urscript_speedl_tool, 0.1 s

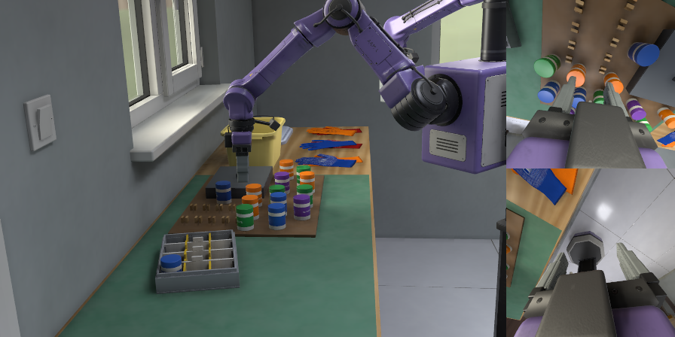R 449 363 2032, 0 100 0, 83 0 56, 94. L -51 480 1617, -2 100 -1, 2 1 100, 54. Base. Camera 604, -1 28 96, 100 5 0

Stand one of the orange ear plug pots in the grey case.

speedl(in_tool([0.000, 0.000, 0.000, 0.00, 0.00, 0.00]), a=5) # right
rq_move(0) # right
speedl(in_tool([-0.048, 0.125, 0.054, -0.02, -0.04, 0.05]), a=5) # left
rq_move(108) # left
set_base([0.000, 0.000, 0.00])
